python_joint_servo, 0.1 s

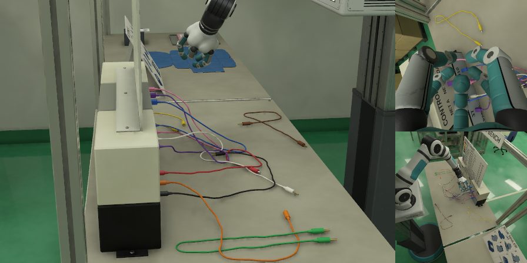R joints -31 53 93 -53 55 -25, 609 142 278, 26 -61 -75, 0 78 -63, 28, tips 0 -25 147, 24 -8 146, 12 16 147, 13 -17 93, -19 -6 146. Torso joints 970. Base. Camera 815 1959 716, -12 -93 -35, -99 12 0
arm.servo_j([-0.544, 0.918, 1.627, -0.919, 0.963, -0.430])
arm.gripper.move(0.028)
arm.move_thumb(0.000, -0.025, 0.147)
arm.move_index(0.024, -0.008, 0.146)
arm.move_middle(0.012, 0.016, 0.147)
arm.move_ring(0.013, -0.017, 0.093)
arm.move_little(-0.019, -0.006, 0.146)
torso.move(0.970)
base.move(0.000, 0.000, 0.000)

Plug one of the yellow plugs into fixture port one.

arm.servo_j([-0.495, 0.930, 1.571, -0.779, 0.995, -0.351])
arm.move_ring(0.013, -0.017, 0.094)
arm.move_little(-0.020, -0.006, 0.146)
